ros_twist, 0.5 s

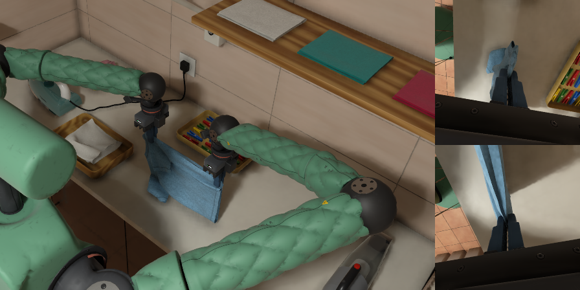R 667 -67 202, 0 0 -100, 100 -2 0, 5. L 671 216 202, 0 0 -100, 100 0 0, 4. Base. Camera -229 -648 1340, 61 41 -68, 62 -78 8

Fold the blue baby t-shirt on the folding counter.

right_twist: {linear: {x: 0.071, y: 0.001, z: -0.072}, angular: {x: 0.00, y: 0.00, z: 0.00}}
right_gripper: {position: 0.000}
left_twist: {linear: {x: 0.070, y: 0.000, z: -0.070}, angular: {x: 0.00, y: 0.00, z: 0.00}}
left_gripper: {position: 0.000}
cmd_vel: {linear: {x: 0.000, y: 0.000}, angular: {z: 0.000}}
